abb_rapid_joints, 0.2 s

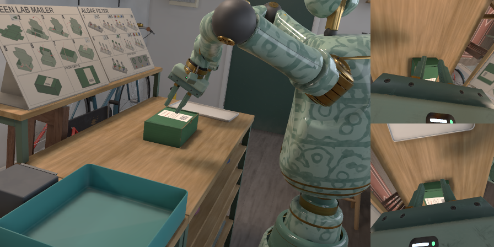R joints 133 33 -126 103 127 -76 -10, 529 -179 1012, 18 0 -98, -98 -3 -18, 40. L joints 133 43 -123 124 101 -76 14, 493 188 1009, 42 0 -91, 91 3 42, 30. Torso joints 290. Base. Camera 128 1212 1321, 28 -90 -32, -94 -33 11
T_ROB_R: MoveAbsJ [132.7,33.0,-126.2,102.7,126.7,-75.9,-10.3], vmax, fine, tool0;
T_ROB_R: g_MoveTo 40.5;
T_ROB_L: MoveAbsJ [132.7,43.1,-123.2,124.2,100.7,-75.8,14.4], vmax, fine, tool0;
T_ROB_L: g_MoveTo 29.6;
Set_torso [289.6];
Set_base [0.0,0.0,0.0];

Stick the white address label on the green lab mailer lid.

T_ROB_R: MoveAbsJ [130.7,30.8,-124.8,100.9,127.8,-75.2,-10.6], vmax, fine, tool0;
T_ROB_R: g_MoveTo 37.5;
T_ROB_L: MoveAbsJ [132.7,43.2,-123.2,124.1,100.6,-75.8,14.3], vmax, fine, tool0;
Set_base [-0.2,-0.1,0.0];
